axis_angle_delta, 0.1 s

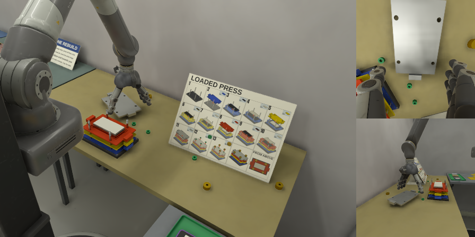R 593 65 58, 0 0 -100, 89 -46 0, 152, tips 0 -89 177, 30 91 178, 0 89 178, -30 92 177. Base. Camera -333 -577 794, 75 31 -58, 43 -90 7

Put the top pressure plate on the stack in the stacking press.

position: 0.0 0.0 0.1; thumb: 0.0 0.1 -0.1; index: 0.0 -0.5 0.1; middle: 0.0 -0.4 0.0; ring: 0.0 -0.6 0.1
base: 0.0 0.0 0.0
